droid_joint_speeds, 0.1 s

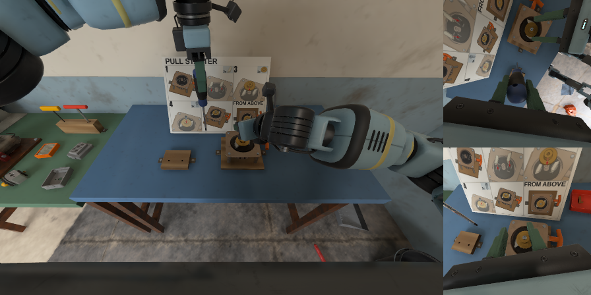R joints 105 37 -78 122 -145 75 66, 563 -71 156, 74 28 -62, 35 -94 0, 40. L joints 140 10 -90 63 107 -102 155, 576 52 289, 0 -1 -100, -98 -17 0, 33. Torso joints 375. Base. Head 0 50. Camera 202 0 473, 64 0 -76, 0 -100 0

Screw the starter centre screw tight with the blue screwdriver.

[0.00, -0.02, 0.00, -0.01, 0.00, 0.01, 0.00, 0.64, 0.00, 0.02, 0.00, 0.01, 0.00, 0.00, -0.01, 0.78, 0.000, -0.001, -0.166, 0.00, 0.00, 0.00]
